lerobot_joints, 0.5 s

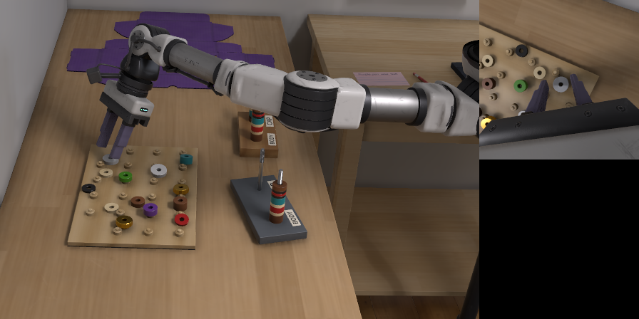R joints -30 98 96 67 105 84 -83, 944 23 44, 30 29 -91, 70 -71 0, 41. Torso joints 580. Base. Camera 570 1344 866, 7 -85 -52, -99 -12 6
{"j1.pos": -29.5, "j2.pos": 97.9, "j3.pos": 96.0, "j4.pos": 66.9, "j5.pos": 105.0, "j6.pos": 84.2, "j7.pos": -83.5, "grip.pos": 37, "t1.pos": 579.8, "forward.pos": 0.0, "left.pos": 0.0, "turn_left.pos": 0.0}

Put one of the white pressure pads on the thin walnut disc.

{"j1.pos": -29.6, "j2.pos": 96.6, "j3.pos": 97.0, "j4.pos": 67.5, "j5.pos": 105.9, "j6.pos": 82.9, "j7.pos": -84.3, "grip.pos": 37, "t1.pos": 579.8, "forward.pos": 0.0, "left.pos": 0.0, "turn_left.pos": 0.0}
